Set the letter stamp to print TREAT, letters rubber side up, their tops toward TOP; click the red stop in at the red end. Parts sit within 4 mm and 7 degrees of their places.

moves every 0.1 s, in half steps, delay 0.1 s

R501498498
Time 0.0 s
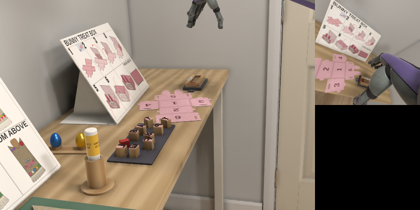C518 R536539574500600500416500554093t515490622i521603619m504605623r487605619l472601598e572495540

Rm500499500
Ri498500500m500485501r500493502l500498501
Ri496500500m500461494r500464501l501481507
Ri495500500m501443477r501442485l504457503
Rm502451466r503441464l509441481
Rm502473472r504464463l509454467
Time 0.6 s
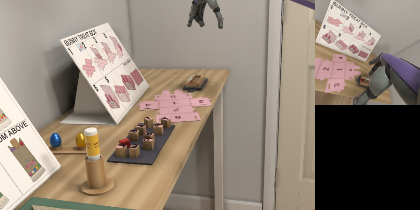C518 R536539574500600500416500554074t515490622i517603619m505554610r487556614l474568605e572495540

Rr502486474
Rm501497494l503494489
Rr501499495l502498495
R492500490500498500500t500504500i500497501r501499497l501499497
R480500474500496500500t500508500i499494502
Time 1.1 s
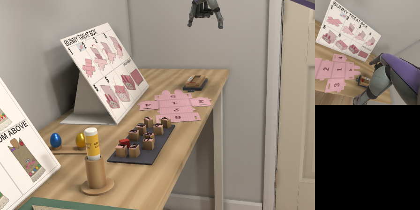C518 R536539574500600500416500554065t515490622i516603619m507536587r491532580l481533572e572495540

R462502454500494500500t500510500i499491502r500500498
R447504436500490500500t500510500i500490502
R431508420500486500500t500510500i500491502
R422512408499482502500t500511500i500495501
R417516400499478502500t500510500i500495501
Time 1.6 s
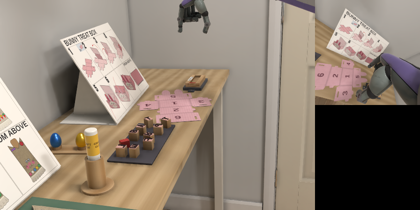C518 R523541559500600500411500546043t515505622i515590622m507536587r492532578l482532571e563496530

R415520396500476500500t500507500i500493501
R415526396500474500500t500506500i500491501
R415534396499472502500t500504500i500489500
R417540400499474502500t500504500i500491500
R418542403499474502500t500505500i500494500
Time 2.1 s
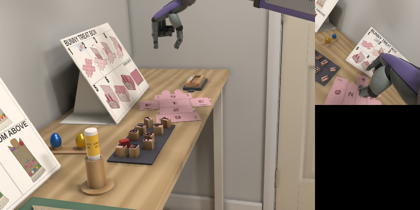C518 R501548532500600501403500525025t515516622i515577623m507536587r492532578l482532571e547502512

R420546404497476501500t500506500i500499500
R422550408497476501500t500496500i500497500
R430550414499480502500t501508498i501486498m500499498r500499498l501500498
R439544427499484502500t500501500i500499500m499500500r499500500l501500500
R451538438499488502500t500503500
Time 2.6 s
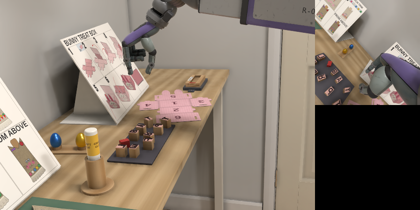C518 R481561507500600500400500505014t515522622i516566622m507536586r492531577l482532570e530512496

R460530451499490502500r500500501
R470524464499492502500
R481514477
R491508488
Rr500500499
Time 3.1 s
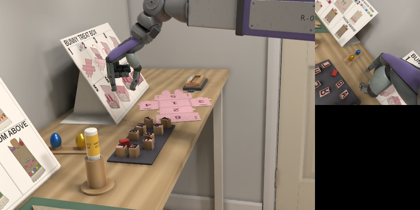C518 R472568497500600500400500498017t515523622i515572623m506536587r491531579l482532571e522519488

hold
hold
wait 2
R503496499
R504496500
hold
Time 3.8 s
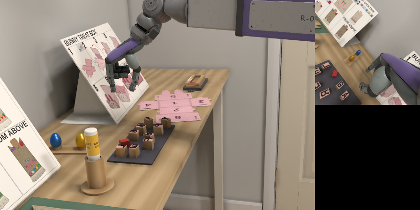C518 R472568496500600500400500498016t515523622i515572623m506536587r491531578l482532570e521519488

hold
hold
B499495500
B498483500
B496468500
B494455500
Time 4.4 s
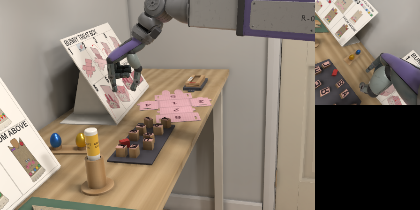C518 R474568498500600500400500498016t515523622i515572623m506536587r491531578l482532570e523519490

B492448500
B492446500
B493451500
B494461501
B496476500
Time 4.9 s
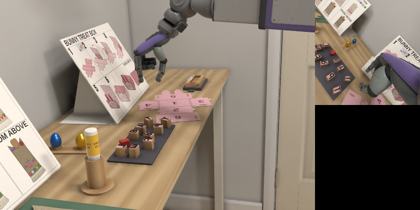C518 R491568519500600500400500498016t515523622i515572623m506536587r491531578l482532570e540519510

hold
hold
hold
hold
hold
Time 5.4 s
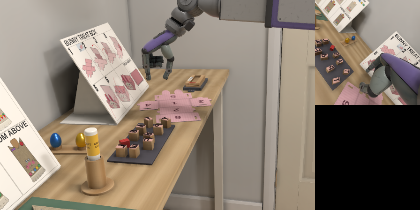C518 R495568523500600500400500498016t515523622i515572623m506536587r491531578l482532570e544519514

hold
hold
R497508494500510500500
R492518486500520500500
R490524478500534500500
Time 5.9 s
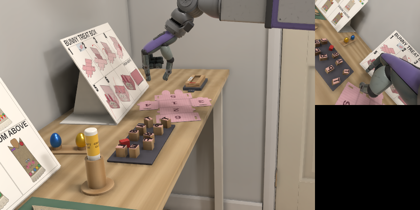C518 R495569522500600500400500503016t515523622i515572623m506536587r491531578l482532570e544520514

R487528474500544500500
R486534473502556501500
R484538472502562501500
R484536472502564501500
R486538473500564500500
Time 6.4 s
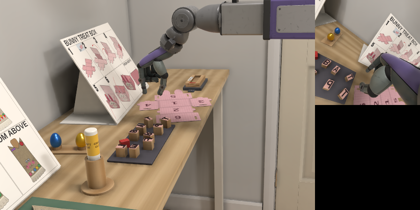C518 R491578516500600500412500547016t515523622i515572623m506536587r491531578l482532570e541527498

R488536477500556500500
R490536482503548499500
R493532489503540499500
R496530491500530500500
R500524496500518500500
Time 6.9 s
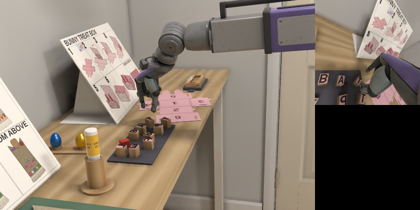C518 R488588511500600500440500580016t515523622i515572623m506536587r491531578l482532570e532535484

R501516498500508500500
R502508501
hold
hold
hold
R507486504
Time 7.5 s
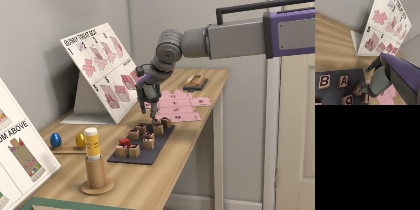C518 R487591510500600500445500584016t515523622i515572623m506536587r491531578l482532570e530538483

R515474509
R529470517
R540474523
R540482523
R535486523
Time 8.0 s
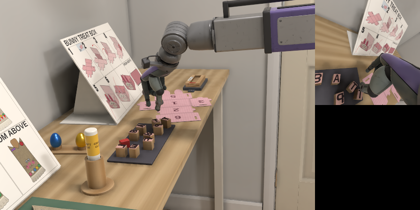C518 R492586513500600500445500583016t515523622i515572623m506536587r491531578l482532570e535534485

R525490517
R517494510
R509496505
hold
hold
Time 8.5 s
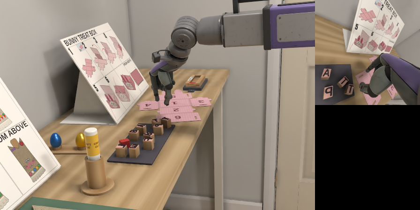C518 R498584517500600500445500583016t515523622i515572623m506536587r491531578l482532570e540533488

hold
R496508484500508500500t500502500i500497500
R487520467500516500500t500506499i500492499m501499498r500499498l500500499
R480526456500522500500t500501500i500499500m501500500r500500499l500501500
R480526456500524500500t499500500l500500501
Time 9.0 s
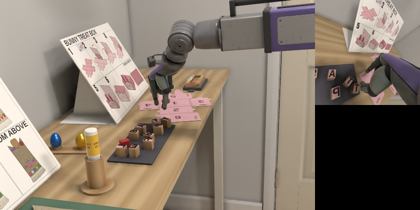C518 R496587513500600500451500587010t515526622i515567623m506536586r492531578l482532570e538534484

R484520465500520500500t500499500
R490514478500512500500
R497506489
hold
hold
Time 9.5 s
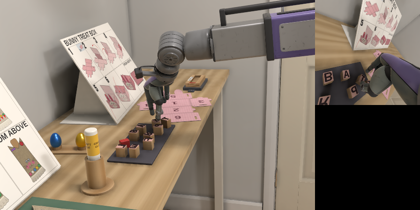C518 R493591506500600500462500593013t515525622i516570623m507536587r491531578l481532571e531538476

hold
R502500501
R502504501
R500508500
R500510500
R502510501
R502510501
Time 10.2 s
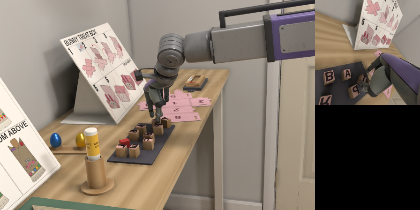C518 R492593506500600500462500593013t515525622i516570623m507536587r491531578l481532571e531540476

R502510501
R502510501
R502510501
R502506501
hold
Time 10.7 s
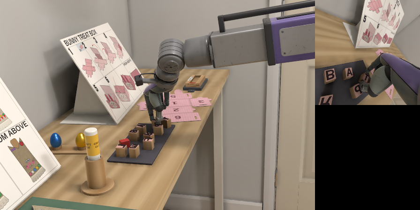C518 R492596506500600500462500593013t515525622i516570623m507536587r491531578l481532571e531543476

hold
Ri500497500
Rt500504500i500493499
hold
Rt500504500
Rt500501500i500502500
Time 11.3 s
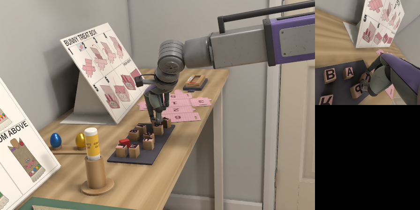C518 R492597506500600500462500593008t515528622i515565622m507536587r491531578l481532571e531543476

Rt500505498i500496499m500499498r500499498l501500498
Rt501510497i502490498m500498496r500499496l502499496
Rt501511497i502488498m500498496r500499496
Rm500498496r500499496l502500496
R502484501t501511497i501488498m500498496r500499496l502500496
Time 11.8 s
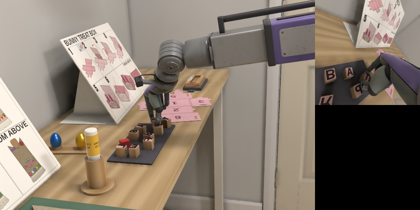C518 R492597506500600500462500593005t515530621i516564622m507535583r492531575l482531567e531543476

R503464502t501513497i502486497m500499496r500499496l501500496
R507442511498498499500t501514496m500499496r500499496l501499496
R513432526498494499500i502488497m500499496r500499496l501499496
R523448560498488499500i501489497m500499496r500499496l501500497
R535474598497482498500m500499496r500499496l500500498
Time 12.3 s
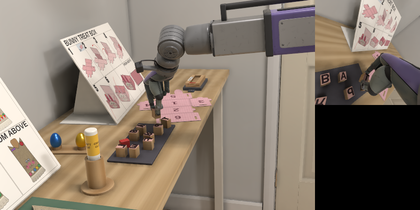C518 R493586508500600499460501592004t515528622i516562622m507532577r492529570l483530561e532534478

R543492620496478500500
R544496626496476500500i502490498m500500497r500500497l500501498
R545498629497472498500
R546498627497472498500
R546498627498470496500t502515496m500501498r500501498
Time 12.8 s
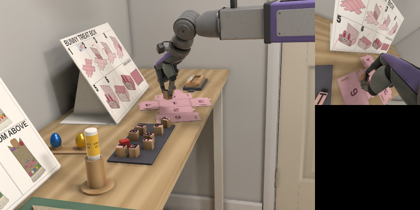C518 R503583537503600496443505582004t515528622i516562622m507532572r492528565l483531557e542531507

R546498627498470496500
R544498626496468495500
R544498626496468495500t502514496i500491498m500500499r499500498
R546498627498468496500t502513496i500492498
R545498624498470496500
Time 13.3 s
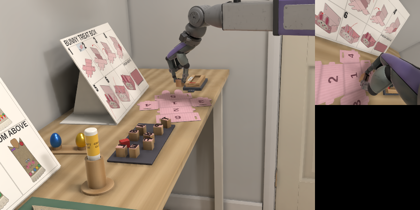C518 R514583571509599493422511562004t515529622i516562622m507533570r492529564l483531556e552530543

R545498624498472496500t502512496r500500499
R542498625499472495500t502513496
R543498620500474496500t502514496i501491498
R541498612499478497500t502515495i501490497
R537498599499484497500t502515495i502488497
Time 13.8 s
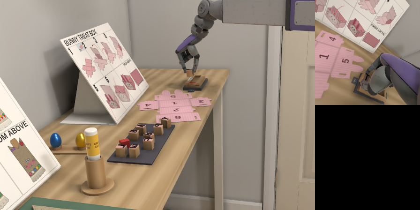C518 R524583604514599494409516539004t515529622i516563622m507533570r492529564l483531556e558529579

R531498588499486497500i502486497
R527498569501490498500
R521500554501494498500
R515504537i502487497
R509506524
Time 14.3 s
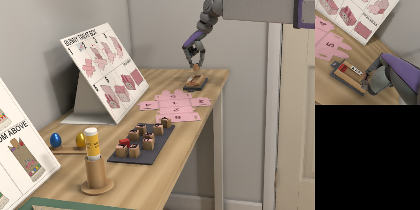C518 R532584626517598495406518528003t516530622i516563622m507533570r492529564l483531556e563529602

R506504510
hold
R501498498
hold
R501498498500498500500
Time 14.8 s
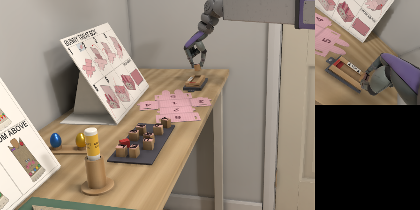C518 R533585629517598495406518528003t516530622i516563622m507533570r492529564l483531556e564530605

hold
R501500498
R500504500
R498506499
R499508497500498500500
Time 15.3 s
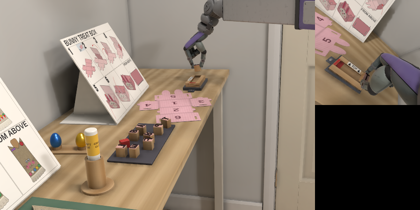C518 R533586629517598495406518528003t516530622i516563622m507533570r492529564l483531556e564530605

R502510497
R501510498500498500500
R501510498499498497500
R502508497
R502506497500498500500
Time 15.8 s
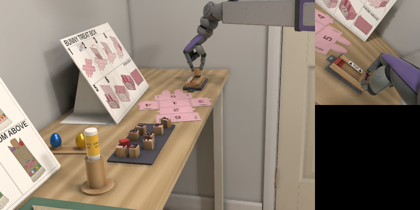C518 R533589629519598495405519526003t516530622i516563622m507533570r492529564l483531556e563533606

R501506498
R501508498
R501506498
R497502501501500503500
R496502502502500508500
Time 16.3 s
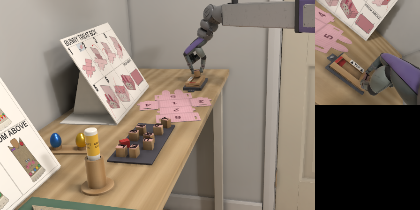C518 R533591629518598495405519525003t516530622i516563622m507533570r492529564l483531556e563535606

R502504504504500516500
R510504503507500520500
R512506503507500520500t500515495
R511504502505500515500
R506502501
